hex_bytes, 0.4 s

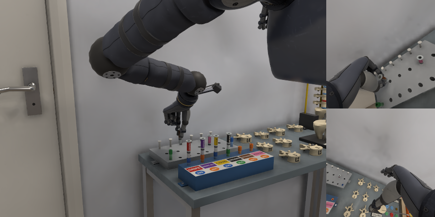R 375 -71 1022, 0 100 0, -31 0 95, 96, tips 15 -12 123, 21 106 124, 4 106 125, -13 107 122, -28 104 102. L 53 296 972, -3 100 5, 46 6 -89, 1, tips 15 -33 124, 16 -54 126, 6 -44 65, -10 -41 58, -21 -41 52. Camera 367, 0 21 98, 100 2 0

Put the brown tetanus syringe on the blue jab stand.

800800800800800800000800800800800800800800800800800800800800800800AEBA8766E800800800FFF800800800800800800800800800800800800800800800
